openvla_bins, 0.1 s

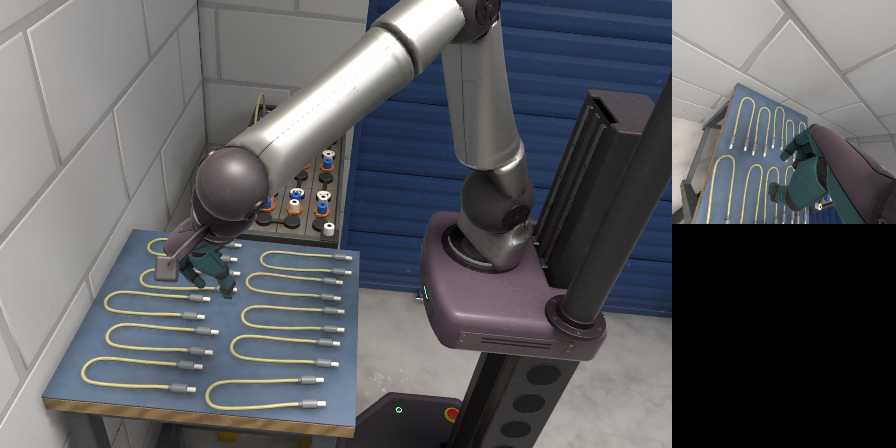R -173 85 775, 19 69 70, -85 -23 47, 22, tips 15 20 124, 16 70 125, 6 44 75, -10 40 67, -21 39 60. Base. Camera 792, 9 -79 -61

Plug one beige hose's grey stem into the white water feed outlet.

124 129 150 134 148 133 35 128 128 128 128 128 128 128 128 128 128 128 128 128 128 128 128 128 128
